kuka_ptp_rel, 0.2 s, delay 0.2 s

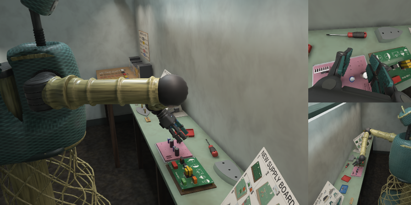R joints 94 28 62 121 46 89 127, 676 -59 111, 58 -27 -77, -42 -91 1, 50. Torso joints 727. Camera 344 -1323 778, 14 93 -34, 98 -18 -7

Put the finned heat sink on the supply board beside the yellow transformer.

PTP_REL {A1 -0.34, A2 -2.06, A3 -0.83, A4 -1.59, A5 -2.74, A6 -5.23, A7 -5.00}
